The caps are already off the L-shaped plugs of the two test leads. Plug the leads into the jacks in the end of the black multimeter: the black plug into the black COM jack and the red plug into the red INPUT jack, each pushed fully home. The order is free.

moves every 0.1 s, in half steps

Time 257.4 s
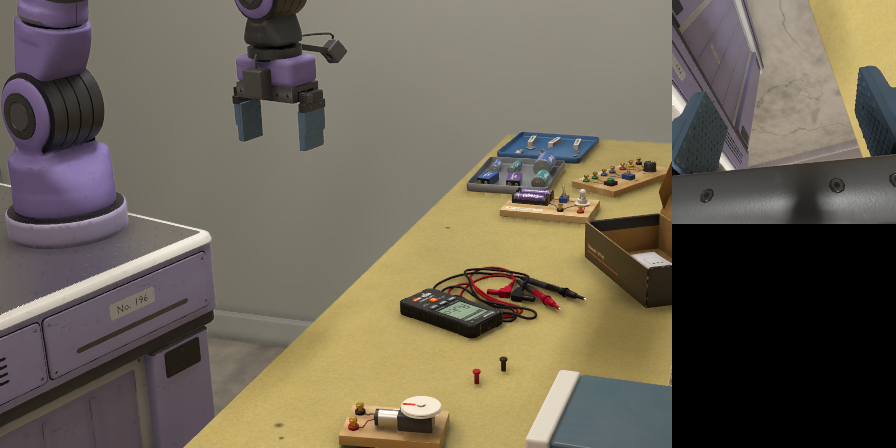C519 R475591601500600501579501439094e409477650

R498498500
R504500499
R516506498
R536514495498498500500
R558522493498496500500
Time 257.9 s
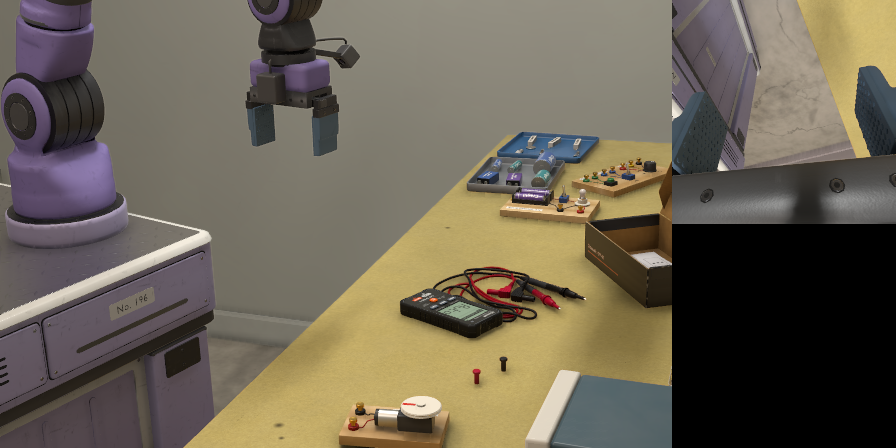C519 R481593600499600500580501440094e412478648

R575530491498494500500
R587538489498494500500
R593544488498494500500
R597550488496494501500
R595552488496494501500
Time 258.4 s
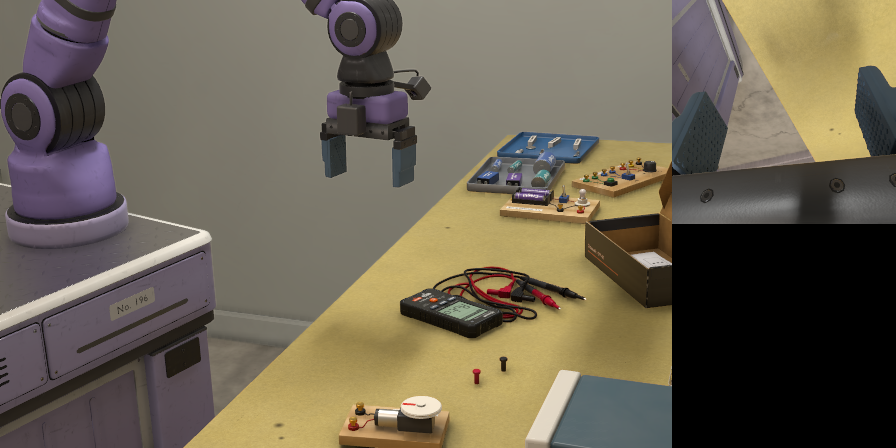C519 R505605597498600498583500444094e433488640

R594554490496494501500
R589556489498494500500
R587558489498494500500
R585562489496494501500
R585564489496494501500
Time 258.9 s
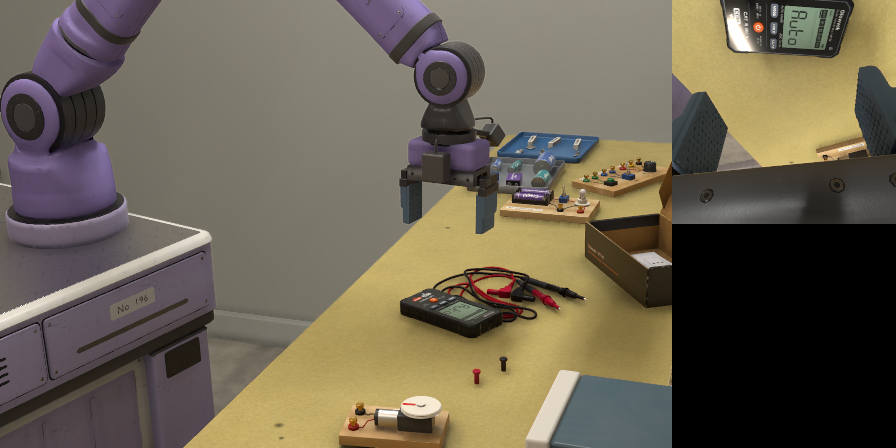C519 R530622595496600496586501449094e455506633

R579560490
R569556490498496498500
R552542494498496498500
R534528495
R516512496
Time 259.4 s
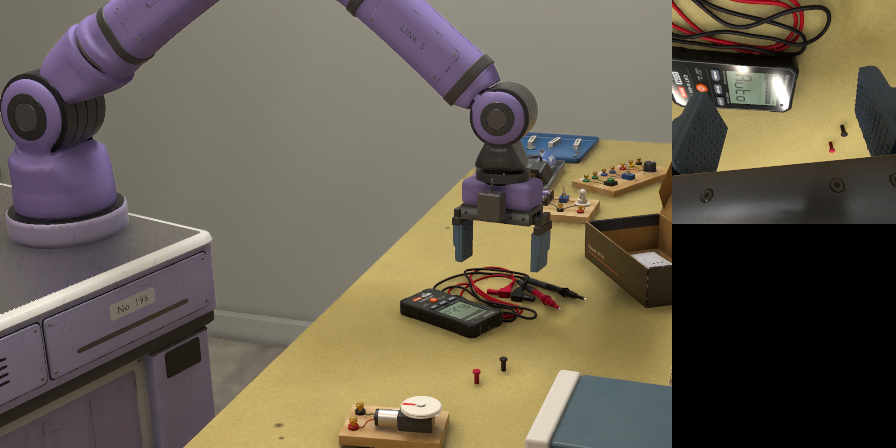C519 R545634593497600494587500451094e469522631

R504502497500498500500
hold
hold
R498498498
hold
hold
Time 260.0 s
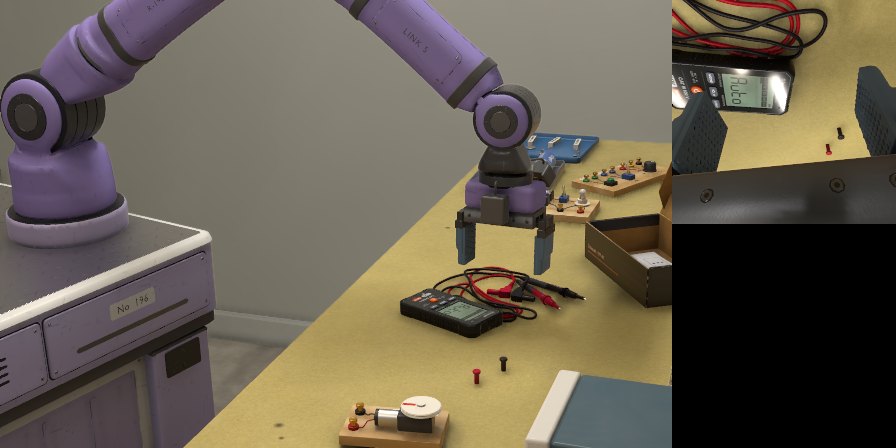C519 R546634593496600494588500452094e470523630

R496494499
hold
hold
hold
R501504510502502498460
R509510521505502495460
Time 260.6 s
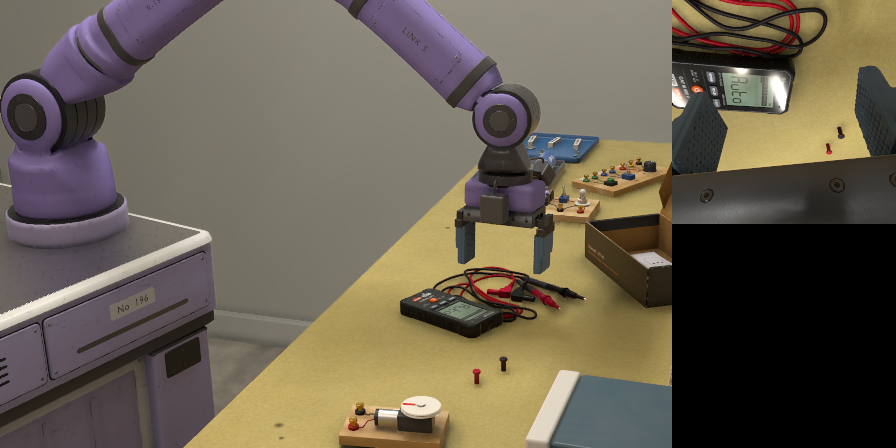C519 R546634593497600495587500452088e470523630

R520520538511502494460
R525528549515502492460
R531534556515502490466
R530530554515502490500
R522522541513502492500
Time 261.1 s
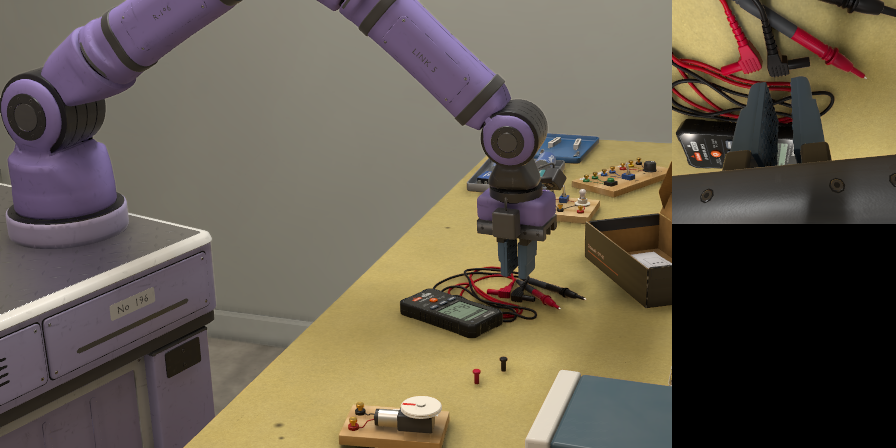C519 R553642606504600507587500450014e473528629

R512514525507502495500
R504504514
R501498506502500500500
hold
hold
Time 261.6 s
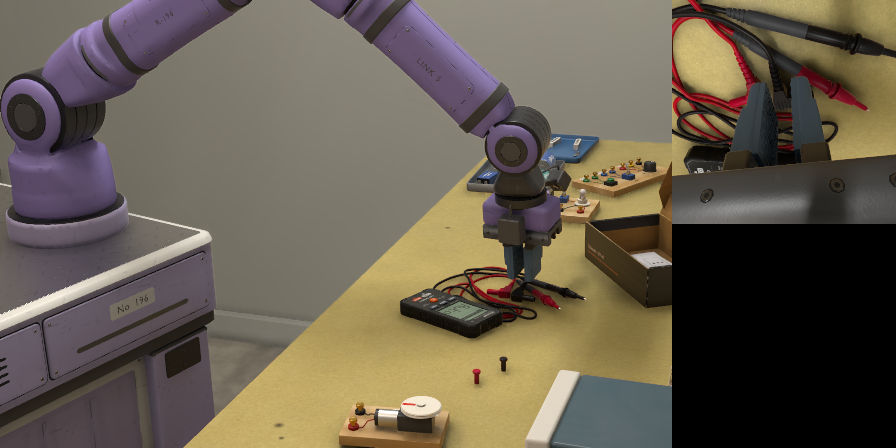C519 R556644610506599511586500449014e474530628

hold
hold
R499500506499500490500
R500502512499498480500
R501504520500498472500
R504506524499498466500
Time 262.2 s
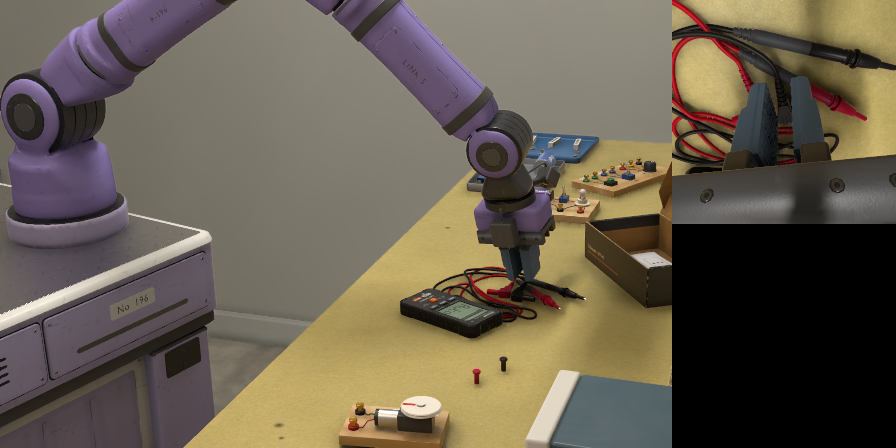C519 R556646613521597510585487450014e471527627

R503508522499496468500
R502508516500496472500
R503512508
R502514502501500494500
R500514500
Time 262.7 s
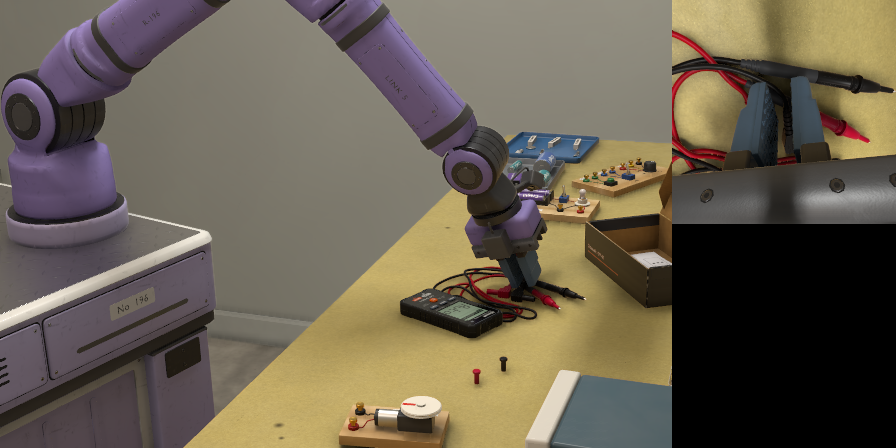C519 R557649616537592511583473451014e468527621

R499510496
hold
hold
hold
R498502498500500500486
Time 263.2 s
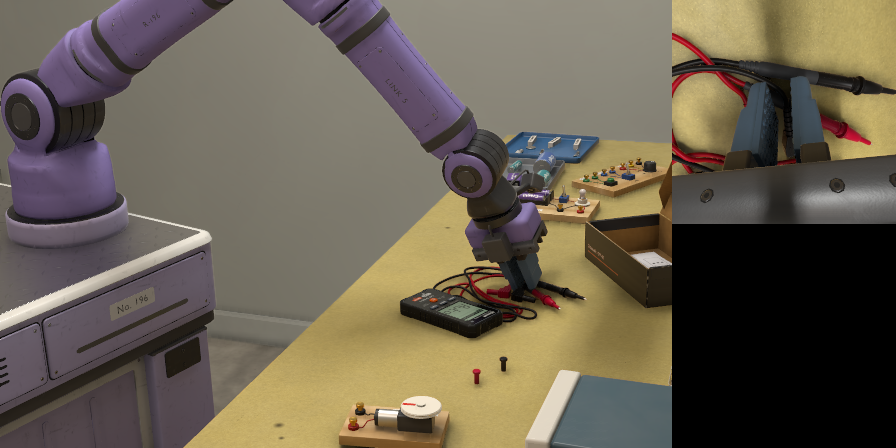C519 R558650616537592510583472451013e468527620

hold
hold
hold
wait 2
R496486503
R496468503
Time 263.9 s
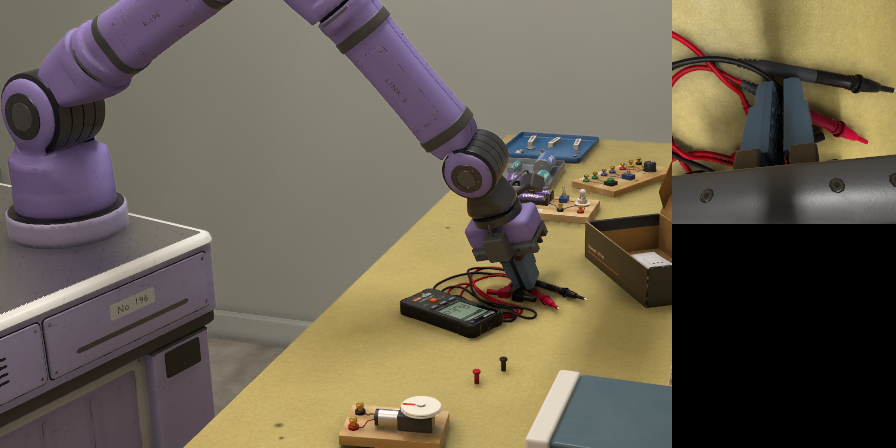C519 R558649616537592510583472451005e468527620

R498456498
R498458498
R498474498
R498488500
hold
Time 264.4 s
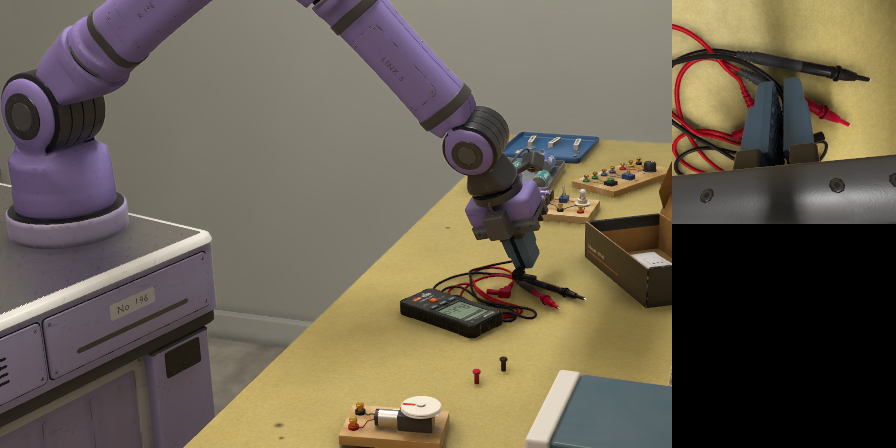C519 R558642616537592511583472451005e465522622

hold
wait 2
R486494502500502500500
R474492504498504500500
R456490506498508498500
R439490513498512498500
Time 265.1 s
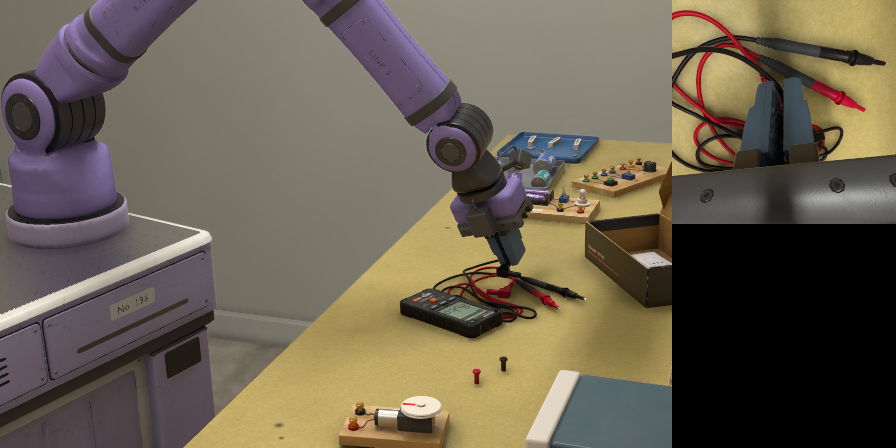C519 R551641617538592508580471448005e463519623

R425488515498514500500
R416492519498516500500
R412498517498518500500
R412502519496518499500
R418510518496516501500
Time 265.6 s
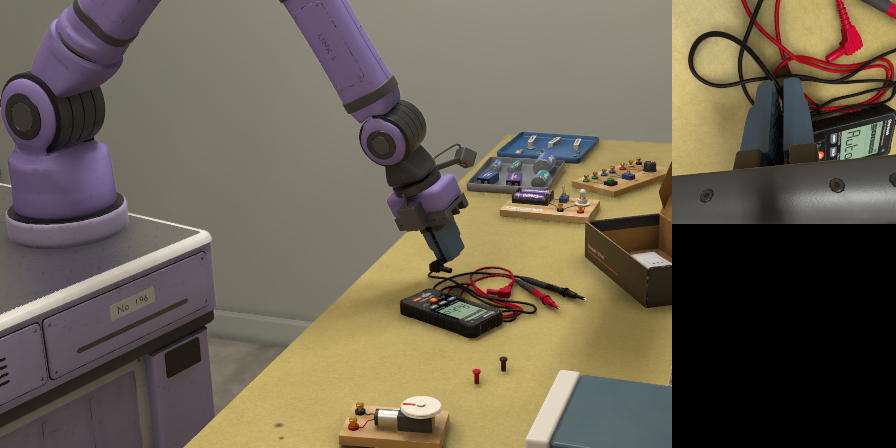C519 R529640621539592499571469437005e455507630

R425516515498514500500
R445522508498510500500
R464528501498508500500
R483526496
R495520495
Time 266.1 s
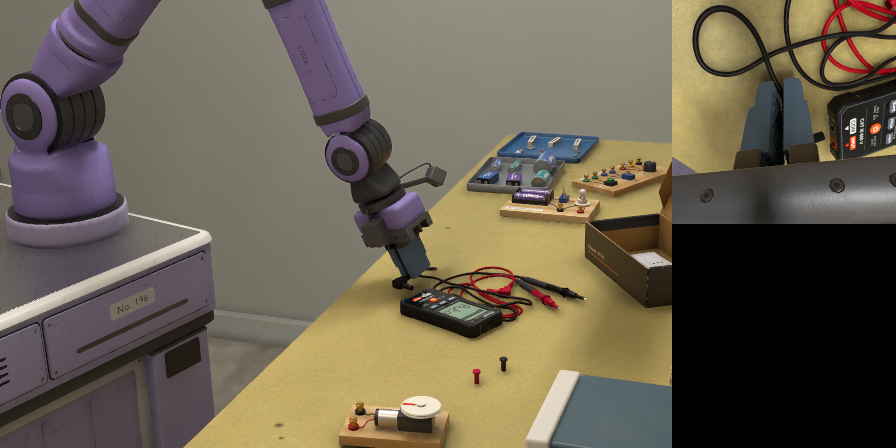C519 R519647622538592495566469432005e455506631

R503512495
R502506498
hold
R498498498
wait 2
R500498498500502500500
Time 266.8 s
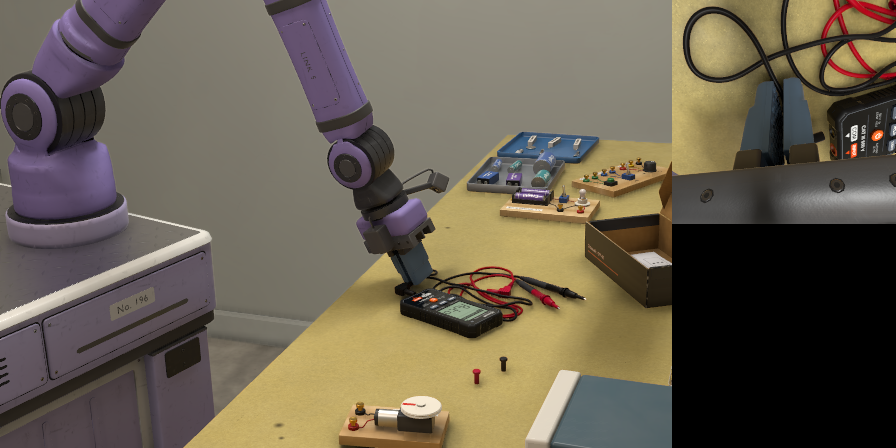C519 R520649622538592495566468432005e456508630

R501500494
R501502492500502498500
R501500492500502498500
R499498496
hold
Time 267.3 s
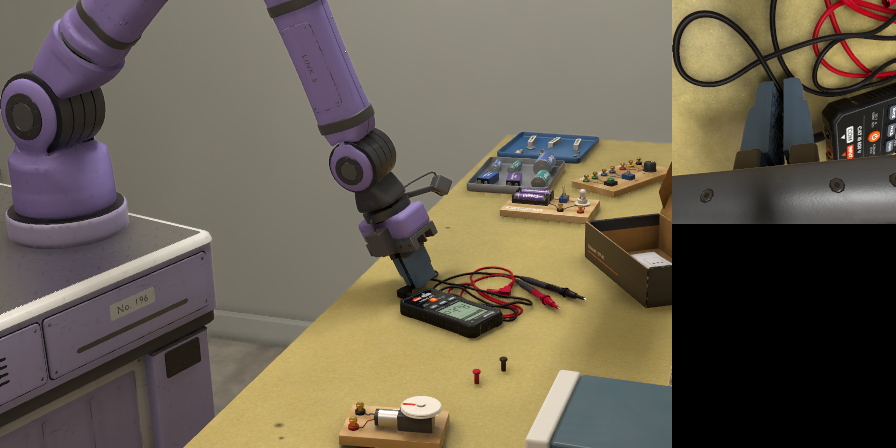C519 R520650620539592494565468431005e457509630

R498498498
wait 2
R498498500502500502500
R498498500503500504500
R498496500503498504500
R496496501502498502500
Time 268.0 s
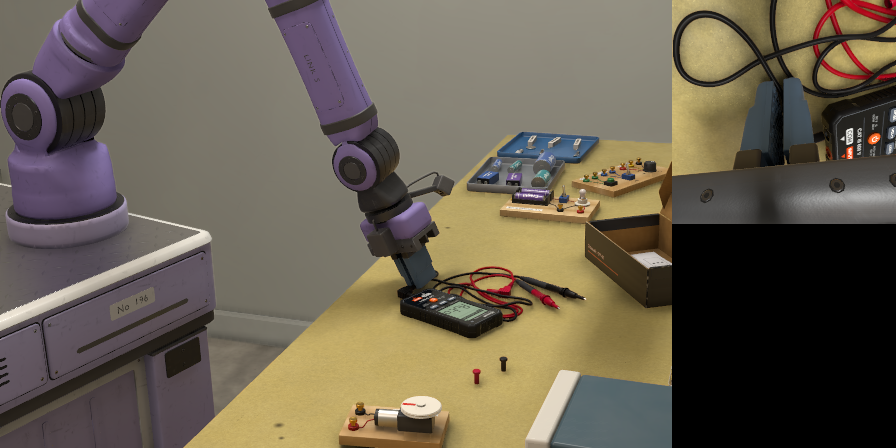C519 R520650620537593496566471431005e457509629

R496498501502498502500
hold
hold
hold
R498496498498502498500
R498496498497502496500
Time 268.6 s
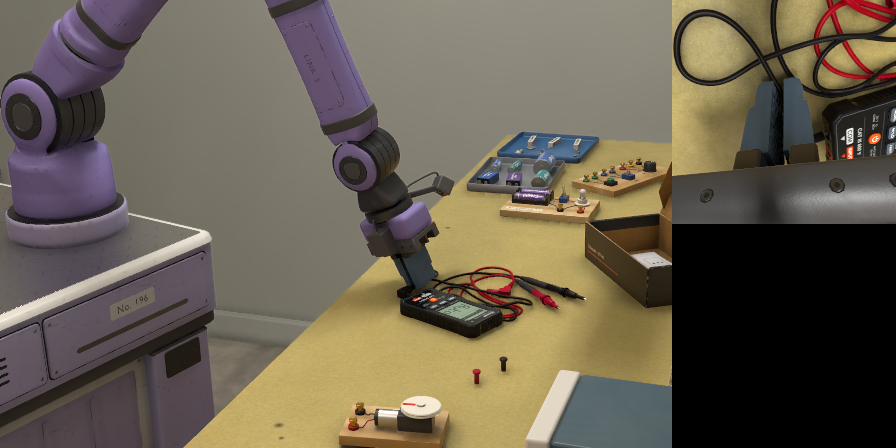C519 R520650620537593496566471431005e457509629

R496496501497502494500
R496496499497502496500
R498496498497502496500
hold
R498498500
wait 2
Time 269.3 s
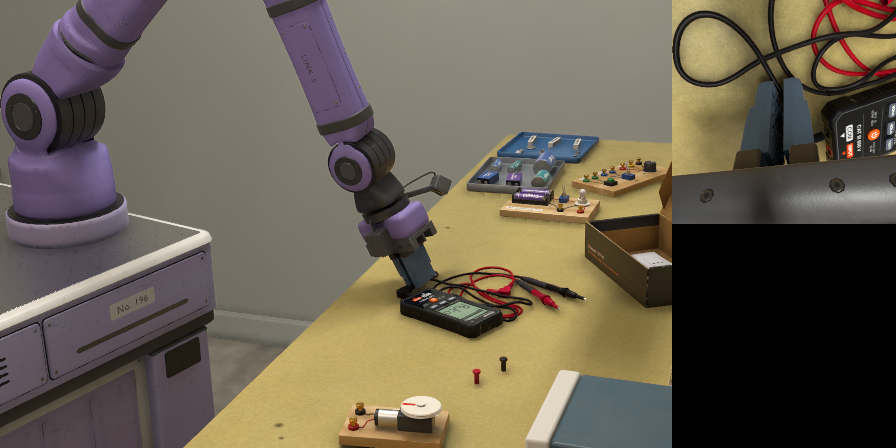C519 R520649620539592494564468431005e457509630

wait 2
R500498500
R502498498
R503498493
R503496493
R503496493
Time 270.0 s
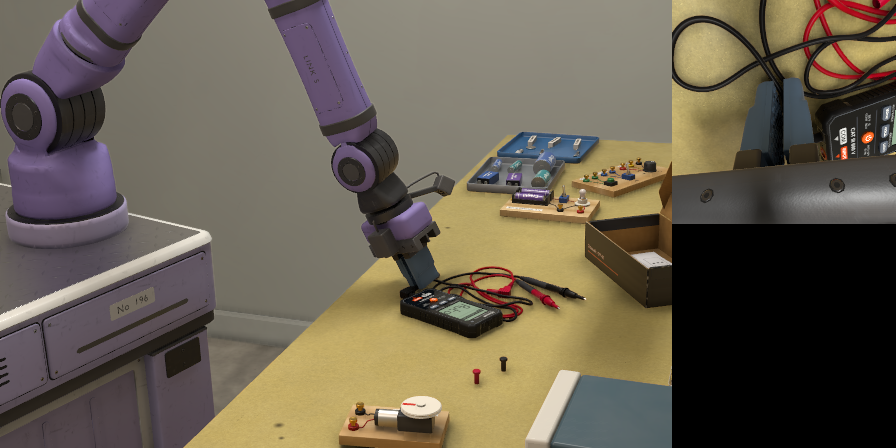C519 R522649619539592494564468431005e457509629

R503498493
hold
hold
R498498498
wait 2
R498498500500500500510
R498498500500500500508
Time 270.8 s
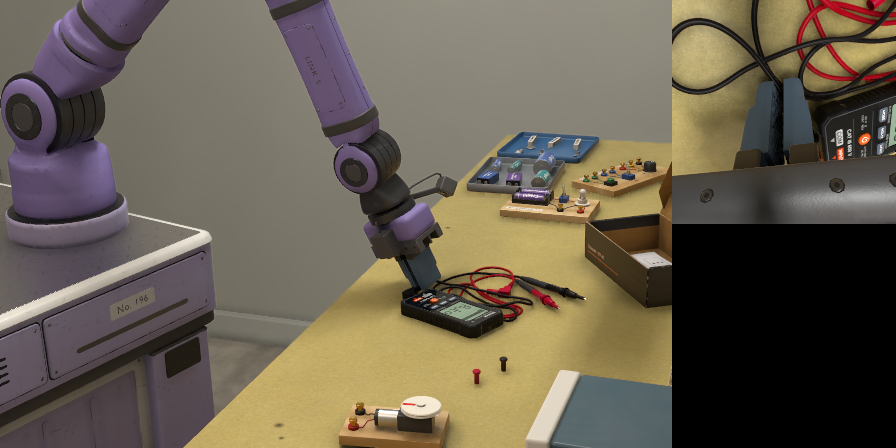C519 R522650618539592494564468431011e457510629

hold
hold
R496496501
hold
R496492501
R496482501
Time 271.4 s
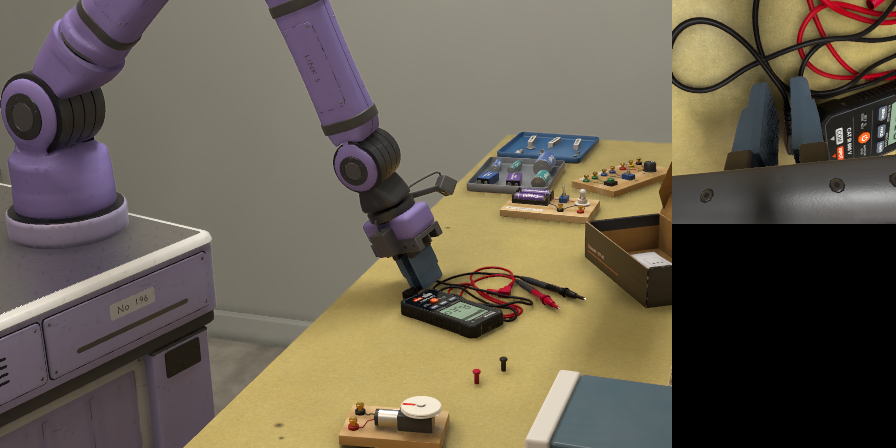C519 R522649618539592494564468431013e457509629

R494474499500500502500
R491476491497502507500
R487484482492504511537
R484492472488504516500
R481496464487506520500
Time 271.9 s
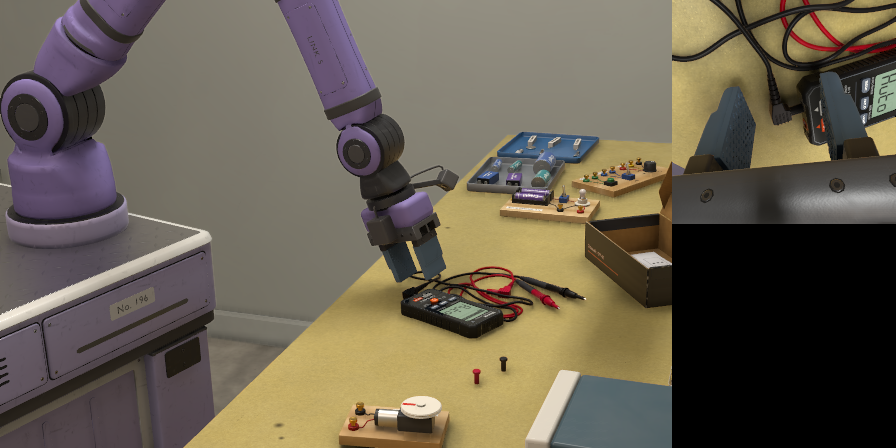C519 R519645613530595487566470431050e458506639

R481500464489506520500
R484502472490504518500
R489504481494502511500
R495504493
R495502497498502500500
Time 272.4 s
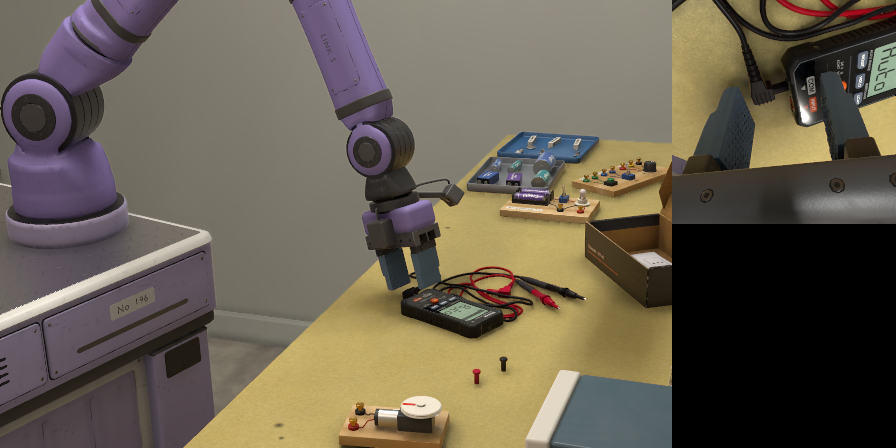C519 R517646608519596481567473431050e464508648

hold
hold
R496498501
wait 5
R498508500
R498518500
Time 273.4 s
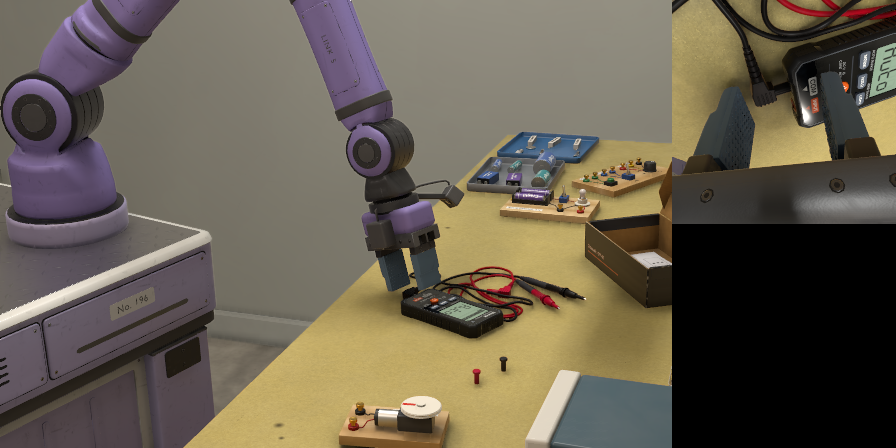C519 R517647608519596480567472431050e465509649

R498520500
R498516500
R498514500
R500518498500498500496
hold
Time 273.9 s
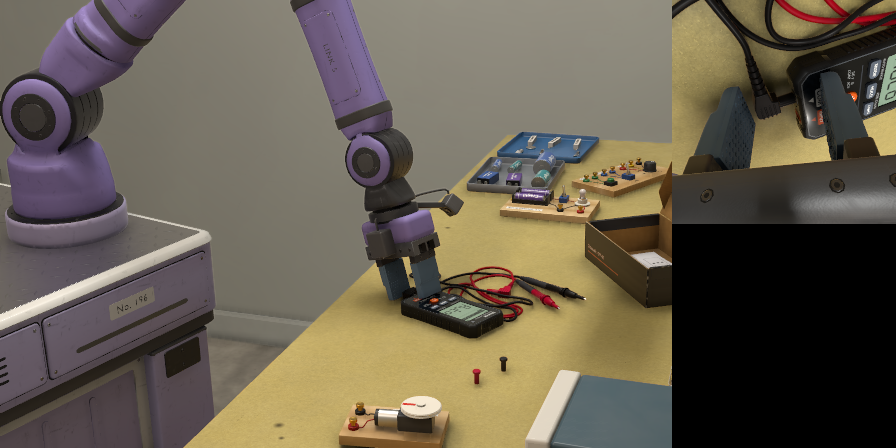C519 R517650608521595479566470431046e466511649

R500518498503500504496
R502516498
R500516498505500503494
R501516496
R500518498503500506494
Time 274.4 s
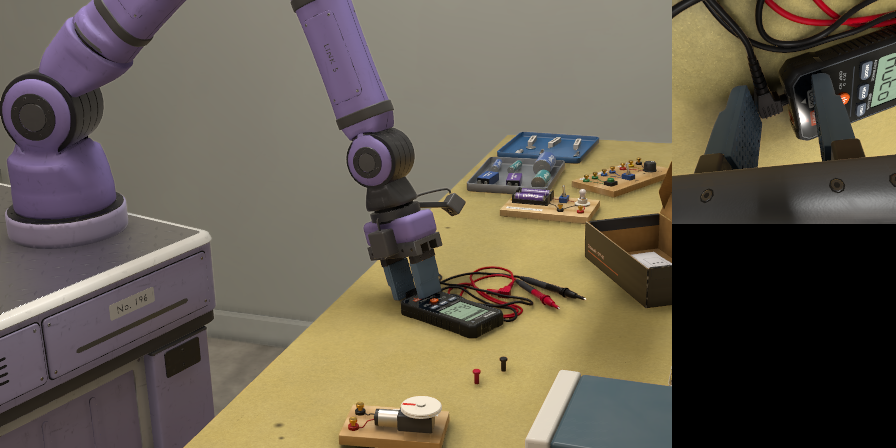C519 R518650607521595479566470431039e466511648

R501516496
R500518498505500503494
hold
hold
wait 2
R498518500503500504506
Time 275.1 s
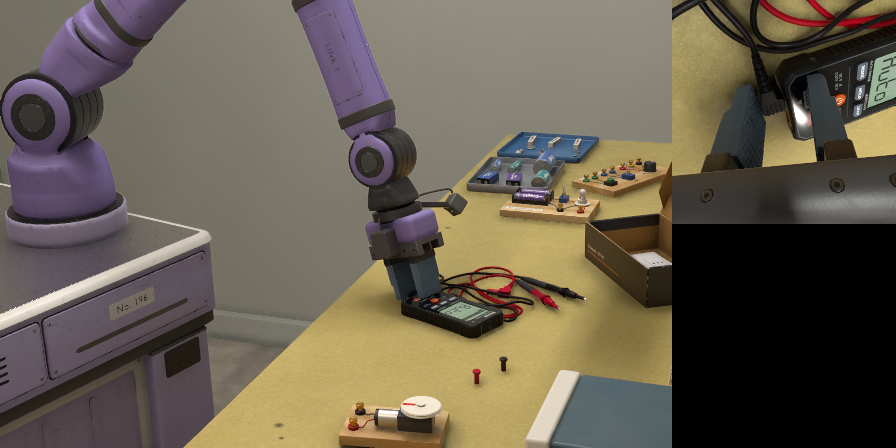C519 R518649607521596479566470431033e466511648

hold
hold
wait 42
R498518500503500504490
hold
hold
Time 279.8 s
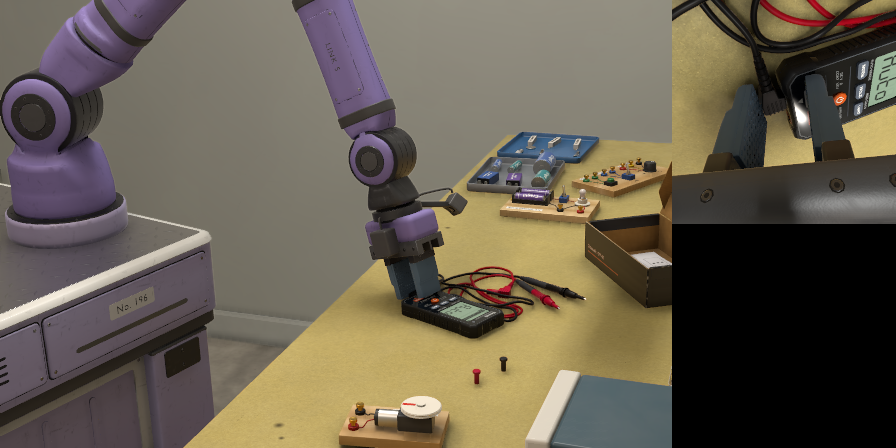C519 R518649607521595479566470431028e466511649

R498520498503498504496
hold
hold
R498520498503500504500
R498520498503500504507
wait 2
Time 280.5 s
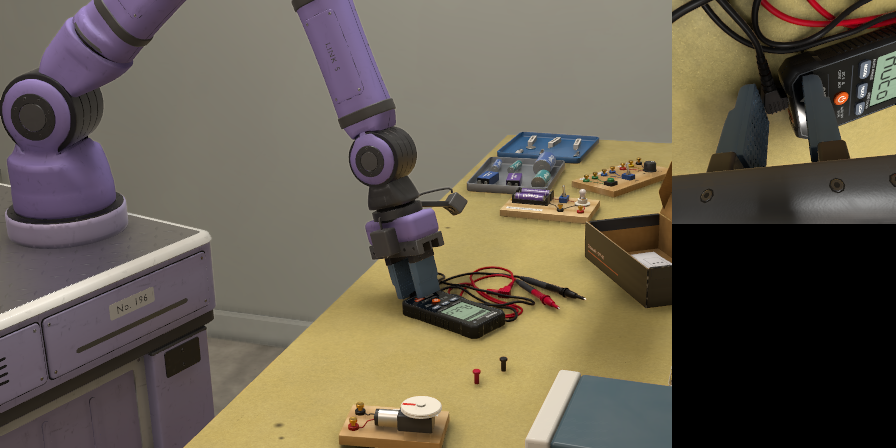C519 R518649607521596479566470431028e466511648

R498518498503500504510
R496516501
R496508501
R494500503
R494486503
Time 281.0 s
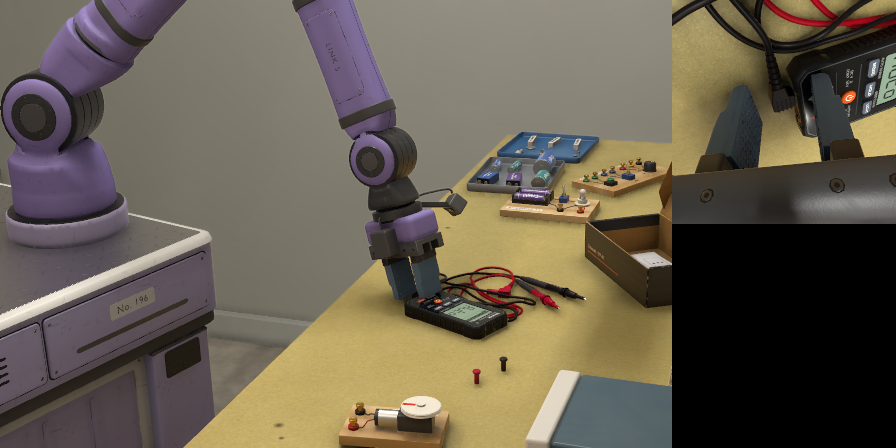C519 R518649607520596479567472431038e466511648

R496470503
R509458503504496501500e481480505
R523458507509490503500
R546468511513482506500
R563482515515474508477
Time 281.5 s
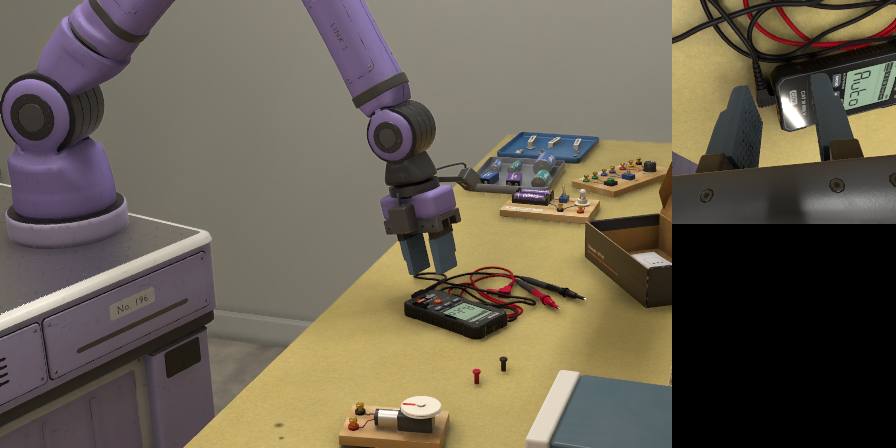C519 R525641610518598488574479436038e462507647

R573494517518472510500
R575502517520470511500
R575510517520470513500
R569516516518472512500
R553514514511480508500
